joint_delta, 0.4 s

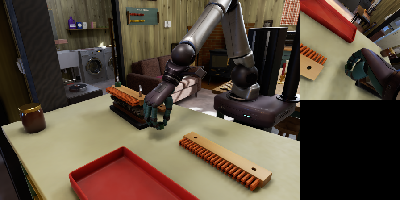R joints 29 20 33 107 -31 21 25, 569 10 997, 0 0 -100, 100 0 0, 17, tips 15 31 124, 21 63 125, 4 63 125, -13 58 121, -28 60 109. Torso joints 655. Base. Camera 916 449 1294, -54 -77 -35, -81 59 -4

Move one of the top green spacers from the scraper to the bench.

R450522442519453453550485t501511497i499492498m500495498r500501500l500500500 B500500500
